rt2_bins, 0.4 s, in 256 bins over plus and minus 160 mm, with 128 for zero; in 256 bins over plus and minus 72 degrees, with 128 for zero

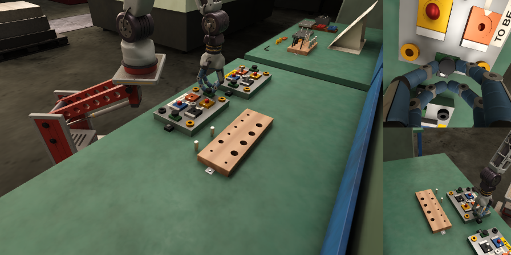R 618 -213 60, 0 0 -100, -94 34 0, 22, tips 18 -19 147, 18 19 147, -18 7 143, -18 -8 143. Base. Camera 553 -1070 503, -1 79 -61, 100 3 2

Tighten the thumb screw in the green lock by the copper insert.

0 127 128 128 128 128 138 211 128 120 131 128 141 132 128 129 128 128 127 129 128 128 128
